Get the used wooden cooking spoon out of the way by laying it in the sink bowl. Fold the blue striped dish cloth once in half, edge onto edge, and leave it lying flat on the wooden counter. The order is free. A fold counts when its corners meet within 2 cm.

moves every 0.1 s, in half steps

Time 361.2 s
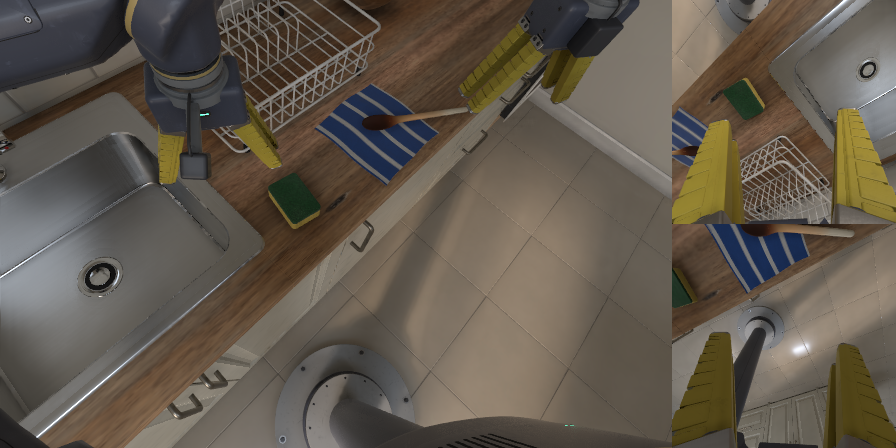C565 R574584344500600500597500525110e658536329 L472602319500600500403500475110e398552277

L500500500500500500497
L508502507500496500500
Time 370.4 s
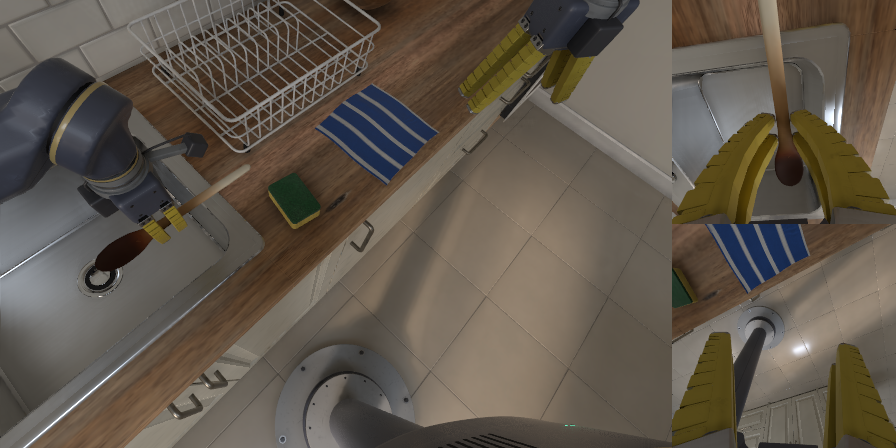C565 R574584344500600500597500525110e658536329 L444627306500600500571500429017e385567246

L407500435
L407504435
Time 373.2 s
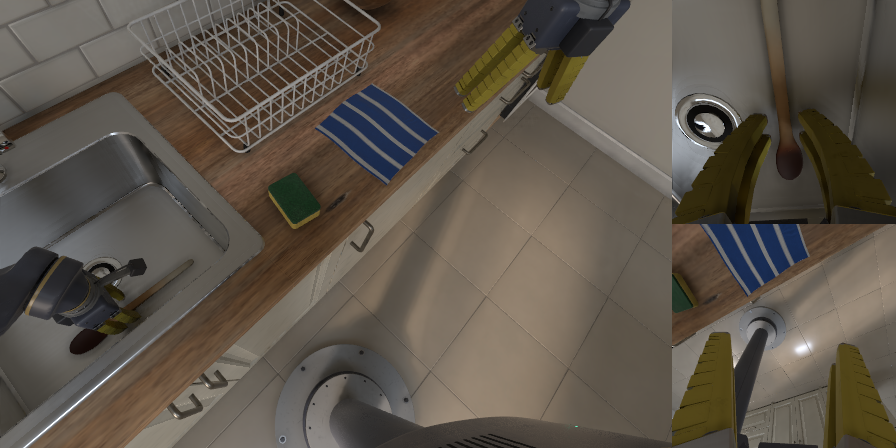C565 R573587347500600499598501520109e657538330 L410686282500600500571500429036e382572221

R480554550490530503481 L506420506
R479560557490534503500 L511404508
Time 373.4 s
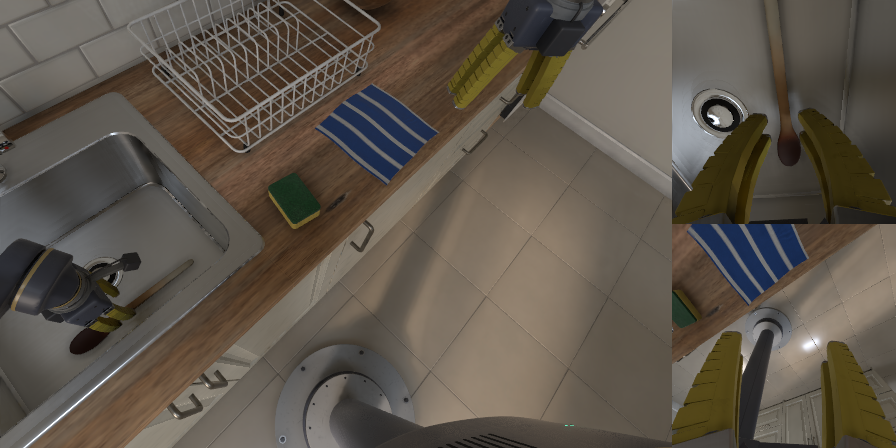C565 R571592352498600495599502510090e654542331 L411678283500600500571500429036e381568218

R477560561489536501492 L515394510
R476560559490534503500 L516388512
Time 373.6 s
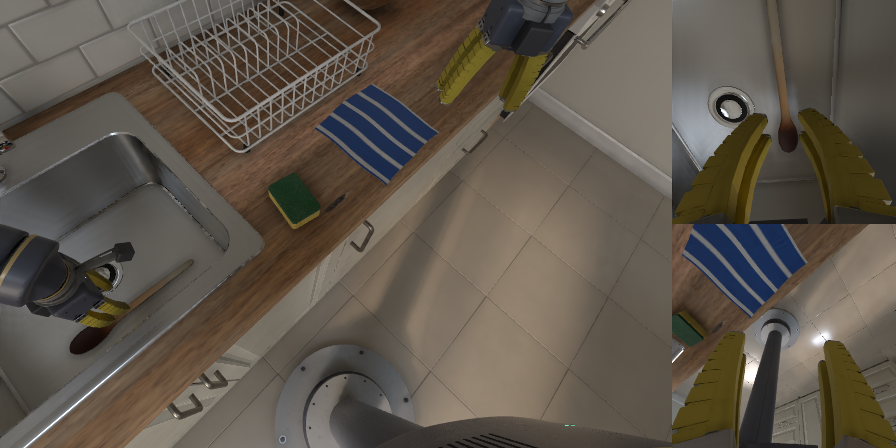C565 R568598358497600491600503497084e651547333 L412667284500600501571501429036e381564215

R476560559490534503490 L518388513499500498503
R478560558490534503500 L522390515
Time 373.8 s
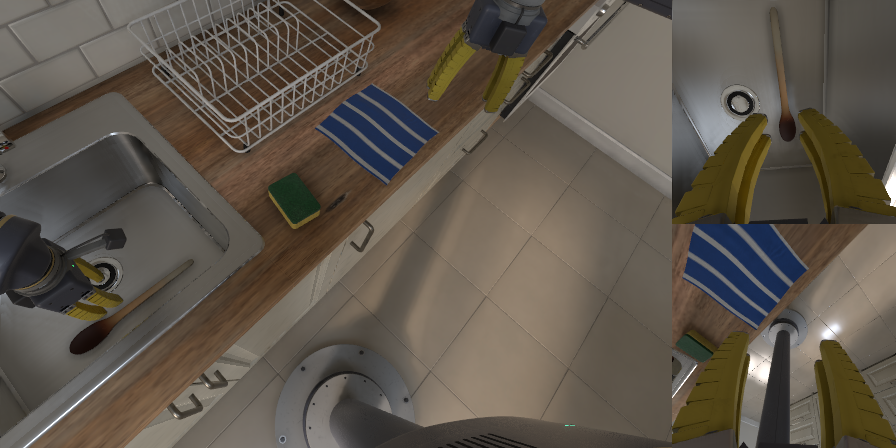C565 R566605364495599487599503485076e647551335 L414655285500600501571501429036e381560213

R476560559490536503490e461554513 L527394519
R476558559490536503500e458554512 L538400527
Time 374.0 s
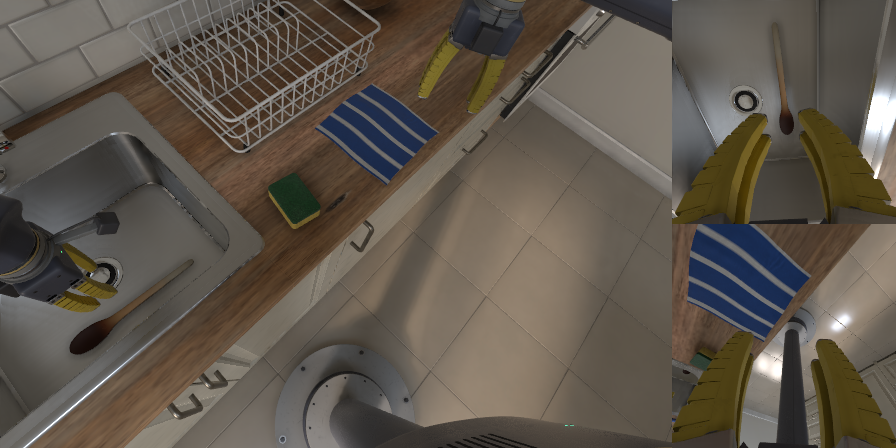C565 R564611370492598484596503473068e643556337 L416644286500600501571500429040e381558212

R475558562490536503490 L551408538
R475558562490534503500 L567428550501498497500
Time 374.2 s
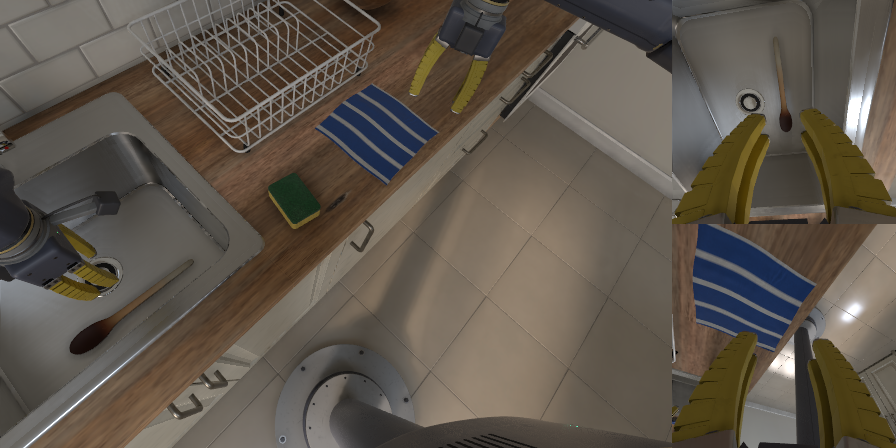C565 R561617376489598481592503460060e638562338 L421634290500600501571500429040e381559215

R476558564490534503490 L581448558504498495500e503524579
R475554562492534502500 L589470565506498494500
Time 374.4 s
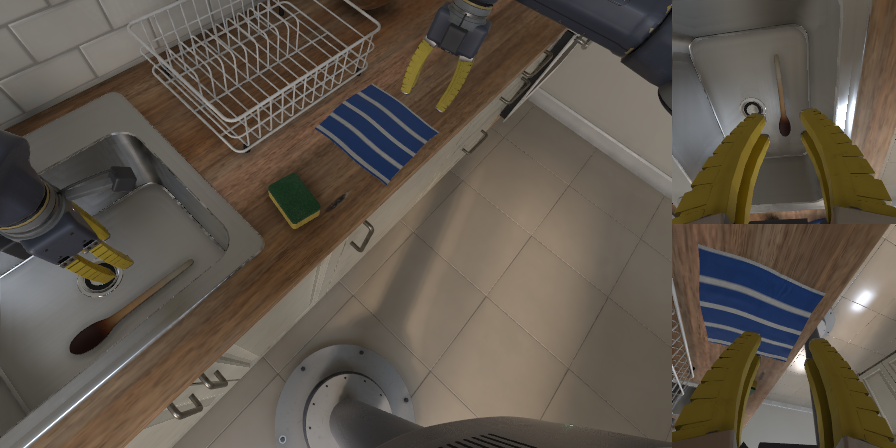C565 R559623383486597479586502450052e632566339 L429629295502600502571500430040e381562223

R476550559492532502494 L593484567506500494500
R479540548495526503500 L594496566505500493500
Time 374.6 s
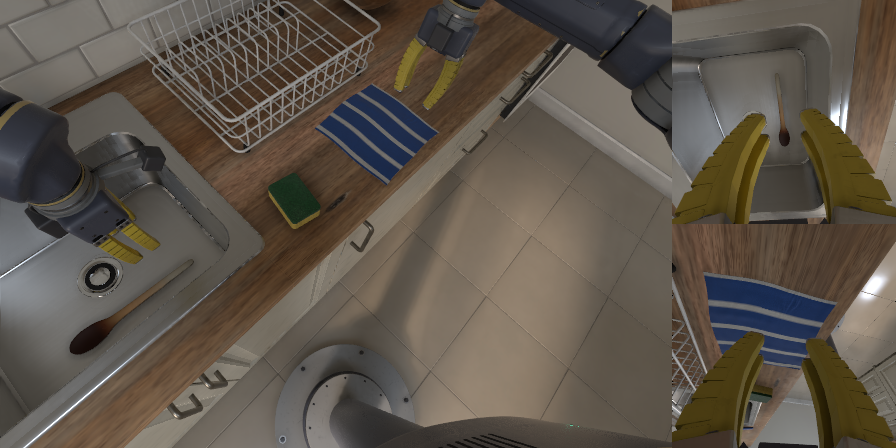C565 R556628389482596477580500440047e626569340 L439627302503600504572501430040e382565233

R485530536497520502500 L594500566505498493500
R494514517 L594500566506498494500
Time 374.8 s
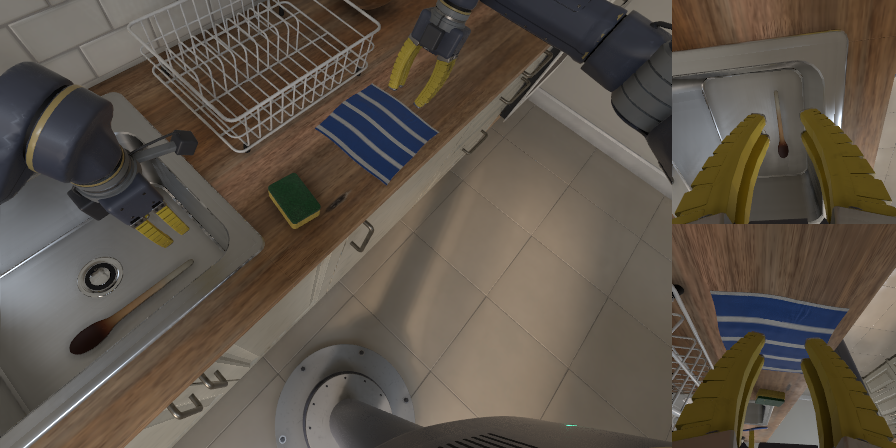C565 R555631393480595476575499434047e621571340 L448626309505600506572500431040e385569244

R497504506 L594500566506500494503
L593500567506500494500
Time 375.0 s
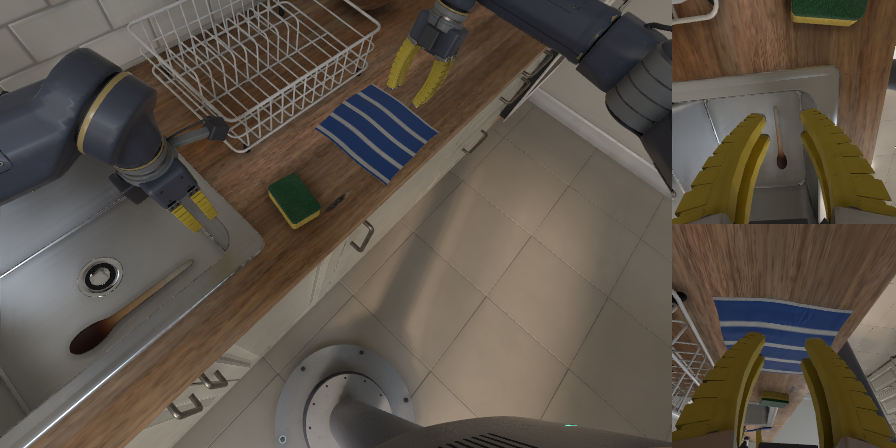C565 R555632394480595476574499433047e620571340 L458626316507599508572500431040e389573255

L593502567506498494500
L592502566506498494500
